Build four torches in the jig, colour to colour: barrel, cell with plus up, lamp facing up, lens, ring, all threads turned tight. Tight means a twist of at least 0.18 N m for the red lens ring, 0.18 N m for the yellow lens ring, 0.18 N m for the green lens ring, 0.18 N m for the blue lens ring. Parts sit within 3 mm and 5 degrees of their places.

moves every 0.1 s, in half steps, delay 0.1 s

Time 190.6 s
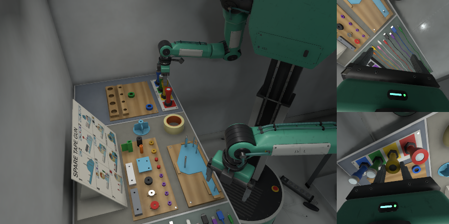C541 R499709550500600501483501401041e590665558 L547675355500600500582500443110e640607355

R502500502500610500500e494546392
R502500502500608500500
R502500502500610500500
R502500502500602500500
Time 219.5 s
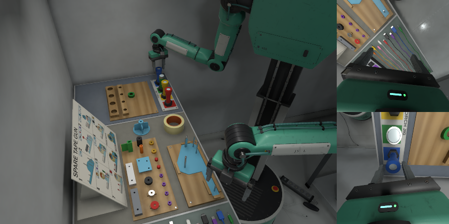C541 R490710587502600501423502437052e573669554 L548675355500600500582500443110e641607355

R502498500500392500500
R502498500498390500500
R502498500498392500500
R502498502498392502500
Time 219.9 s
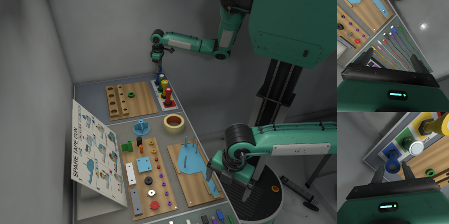C541 R489710587501600502495502400052e579659570 L547675355500600500582500443110e640607355

R502498502498392502500
R504498501500392500500
R502496500500392500500
R502496500498392500500e496446553
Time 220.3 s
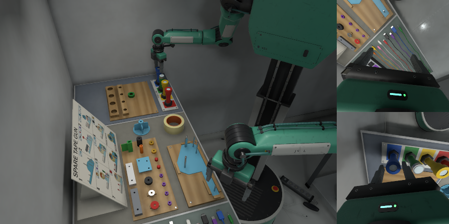C541 R489709587500600501570501428052e581647585 L547675355500600500582500443110e640607355

R502498502498396500500
R502498502500430502500
R504498499500470502500
R504498499500490500500
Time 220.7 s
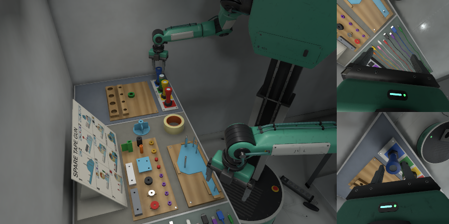C541 R489709587499600501597501474052e580639592 L547675355500600500582500443110e640607355

hold
hold
hold
R502498502500548500485
R502498500500594500500e507554452
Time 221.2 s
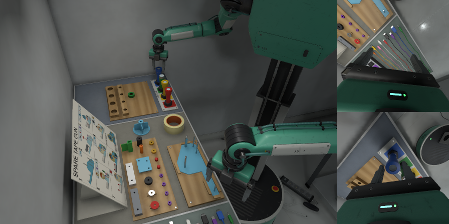C541 R489709587499600501596501471052e580641591 L547675355500600500582500443110e640607355

R502498500500608500500
R502498500500610502500
R502498500500610502500
R502498500500608500493e490556433
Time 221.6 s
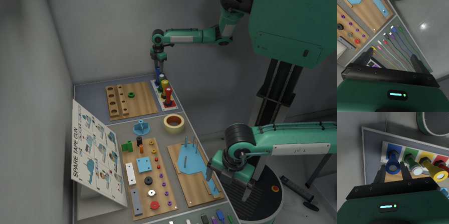C541 R489710587500600501544501410041e581653578 L547675355500600500582500443110e640607355

R502498500500610500504
R502498500500608500500
R502498502500608500500
R502498502500608500500
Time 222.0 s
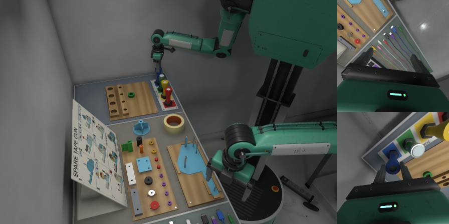C541 R490710587501600501463501407041e577664563 L547675355500600500582500443110e640607355

R502498502500610502500
R502498502500610502500e461536417
R502496502500608500500
R502496502500600500500
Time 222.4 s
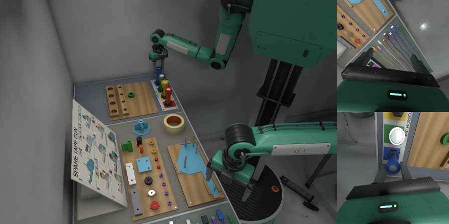C541 R490710587501600500406501466041e569672545 L547675355500600500582500443110e641607355

R502498502500568500500
R502498502500524500511
R502496502500464502500
R502496500500414502500
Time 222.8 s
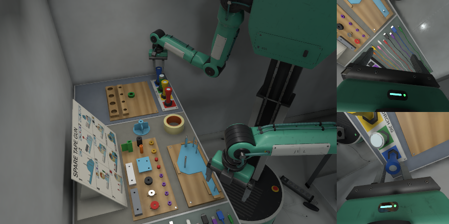C541 R490710586502600500400502501052e567673542 L547675355500600500582500443110e641607355

R504498499500394500500
R502500500500390500500
R502500500500392500500
R502498500500392502500
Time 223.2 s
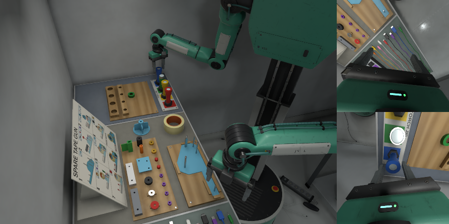C541 R490710587502600501429502429052e576667558 L548675355500600500582500443110e640607355

R502496500498392502500
R502498502498390500500
R502498502500392500500
R502498502500390500500
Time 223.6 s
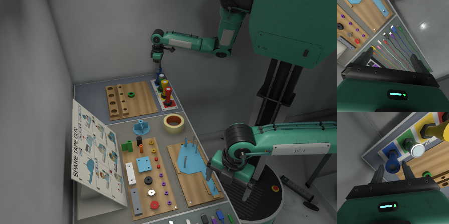C541 R489710587500600502505501400052e580656575 L547675355500600500582500443110e640607355

R502498500498390500500
R502498500498392500500
R502496500500392502500e496448551
R504496501500398502500
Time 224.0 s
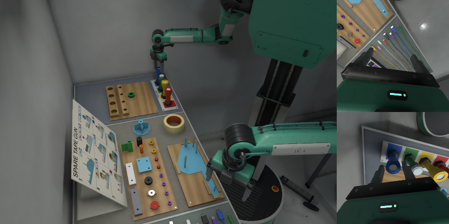C541 R489710587500600501577501436052e581644588 L547675355500600500582500443110e640607355

R504498501498432500500
R504498501498476500485
R502498500500536500500
R502498500500586500500
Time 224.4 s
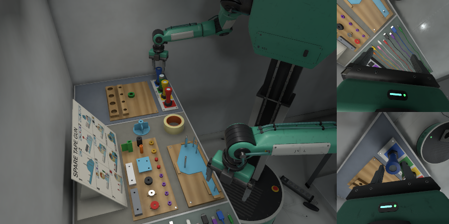C541 R489710587499600501592501461041e581641591 L547675355500600500582500443110e640607355

R502498500500606500493e503560443
R502498500500610500500
R500498500500610500500
R502498500500610500504
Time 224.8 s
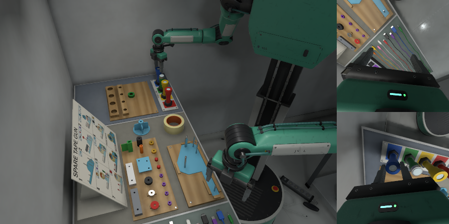C541 R489710587500600501544501410041e581653578 L547675355500600500582500443110e640607355

R502498502500610502500e489556427
R502498502500604502500
R502498500500578500500
R502498502500552500500
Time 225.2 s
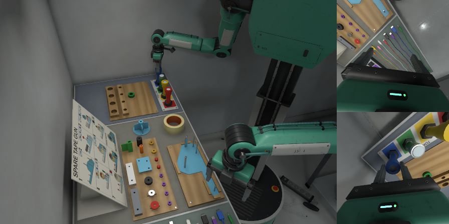C541 R490710587500600501468501405041e578663565 L547675355500600500582500443110e640607355

R502498502500538500500
R502498502500536500500
R502498502500536500500
R502498502500542502500
